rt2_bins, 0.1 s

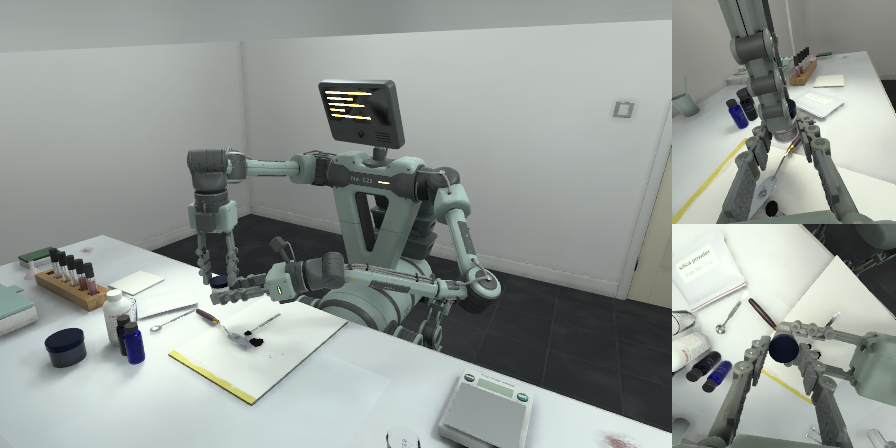R 671 -77 127, -1 0 -100, -41 91 0, 41. L 669 -70 88, 44 -86 -26, -89 -46 1, 34. Camera 1196 527 519, -81 -49 -34, -52 85 1

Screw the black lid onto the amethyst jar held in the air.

0 128 128 128 128 128 87 193 127 127 128 129 128 132 208
